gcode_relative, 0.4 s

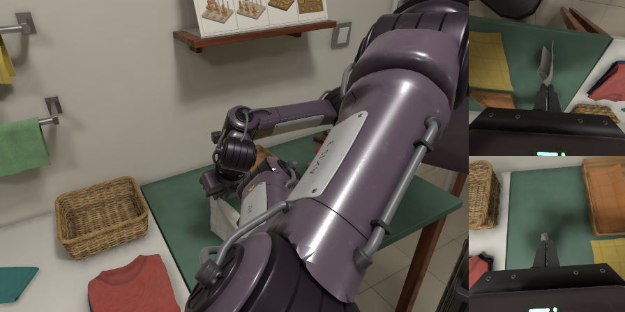R 477 105 130, 50 -22 -84, -41 -91 0, 2. L 307 180 129, 40 -17 -90, 40 91 0, 2. Base. Camera 17 622 648, 53 -68 -51, -80 -59 -4

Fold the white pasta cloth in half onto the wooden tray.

T1 G91 G1 X24.6 Y-20.6 Z0.2 A0.0 B0.0 C0.0 S0.4
T2 G91 G1 X24.8 Y-21.2 Z0.9 A-0.1 B0.1 C-0.5 S0.0
